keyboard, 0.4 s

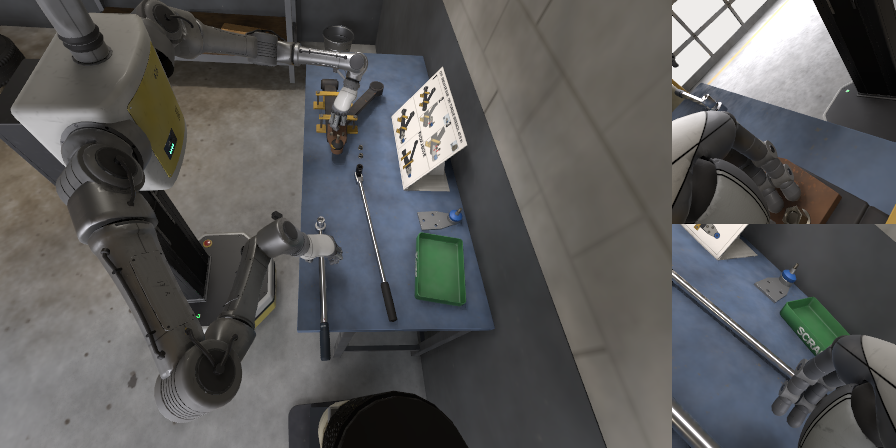R 11 879 390, 0 100 0, 97 0 25, 43, tips 14 21 134, 25 81 135, 7 80 136, -11 81 131. L 69 925 1007, 0 100 0, 42 0 91, 24, tips 15 -31 134, 26 -70 136, 7 -71 135, -11 -43 71. Base. Camera 1025, 6 87 50, 100 -7 0

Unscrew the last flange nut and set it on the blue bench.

L> f4 s1 x1 thumb 0 -2 0 index 0 3 0 middle 0 1 0
